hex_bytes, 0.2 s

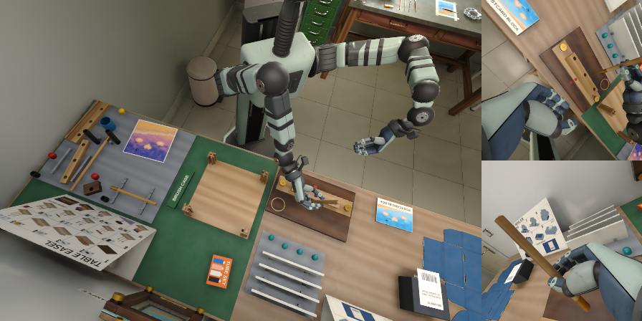R 305 782 206, 92 16 -35, -38 25 -89, 9, tips 12 28 104, 20 49 106, 5 50 105, -9 36 47. L 448 718 391, -96 27 -2, -27 -91 32, 20, tips 12 -23 105, 18 -55 105, 3 -55 105, -10 -56 102. Base. Camera 962, 3 91 42, 100 -3 0

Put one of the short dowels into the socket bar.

7A37539BE8238DD82CFFF8008008008008008008008008008008008008008008007F8803802C32800800800800800800800800800800800800800800800
